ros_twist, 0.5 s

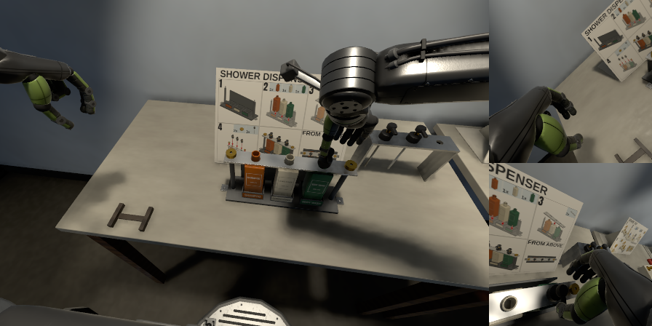R 460 -142 232, -1 -1 -100, 79 -61 0, 49, tips 15 15 124, 21 79 126, 4 79 125, -12 79 122, -27 82 110. L 398 381 308, 0 -1 -100, -99 17 0, 33, tips 15 -23 125, 23 -71 125, 7 -71 125, -10 -40 66, -21 -39 59. Base. Head 7 50. Camera 99 13 571, 64 8 -77, 12 -99 0

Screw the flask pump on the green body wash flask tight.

right_twist: {linear: {x: -0.005, y: 0.000, z: -0.003}, angular: {x: 0.01, y: 0.02, z: 1.93}}
right_gripper: {position: 0.050}
right_thumb: {thumb_x: 0.000, thumb_y: 0.000, thumb_z: 0.000}
right_index: {index_x: 0.000, index_y: 0.000, index_z: 0.000}
right_middle: {middle_x: 0.000, middle_y: 0.000, middle_z: 0.000}
right_ring: {ring_x: 0.000, ring_y: 0.000, ring_z: 0.000}
right_little: {little_x: 0.000, little_y: 0.000, little_z: 0.000}
left_twist: {linear: {x: 0.000, y: -0.001, z: 0.001}, angular: {x: 0.00, y: 0.00, z: 0.00}}
left_gripper: {position: 0.033}
left_thumb: {thumb_x: 0.000, thumb_y: 0.000, thumb_z: 0.000}
left_index: {index_x: 0.000, index_y: 0.000, index_z: 0.000}
left_middle: {middle_x: 0.000, middle_y: 0.000, middle_z: 0.000}
left_ring: {ring_x: 0.000, ring_y: 0.000, ring_z: 0.000}
left_little: {little_x: 0.000, little_y: 0.000, little_z: 0.000}
cmd_vel: {linear: {x: 0.000, y: 0.000}, angular: {z: 0.000}}
head: {pan: 0.00, tilt: 0.00}
